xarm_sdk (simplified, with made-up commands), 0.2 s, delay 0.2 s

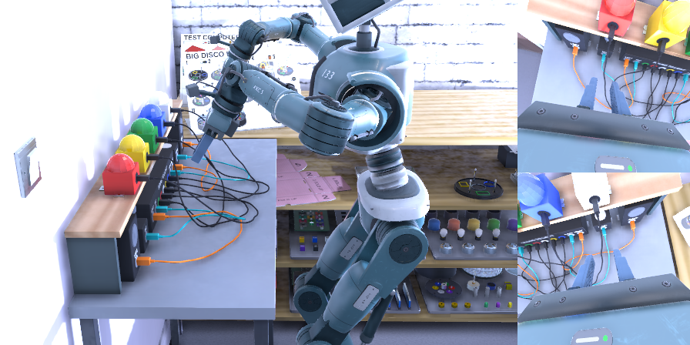R 424 -262 237, 52 -1 -85, -1 -100 0, 35. L 430 257 241, 51 0 -86, -1 -100 0, 25. Base. Camera 270 1647 780, 1 -92 -39, -100 -1 -1
right.set_servo_cartesian([424.3, -262.1, 237.1, 179.7, -31.3, -0.5])
right.set_gripper_position(273)
left.set_servo_cartesian([429.8, 257.3, 241.0, -179.8, -30.6, -0.7])
left.set_gripper_position(191)
base.move(0.0, 0.0, 0.0)

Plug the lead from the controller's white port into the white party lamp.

right.set_servo_cartesian([406.3, -261.4, 243.9, 179.8, -30.9, -0.6])
left.set_servo_cartesian([429.9, 257.3, 240.9, -179.7, -30.6, -0.7])
base.move(0.2, 0.0, 0.0)
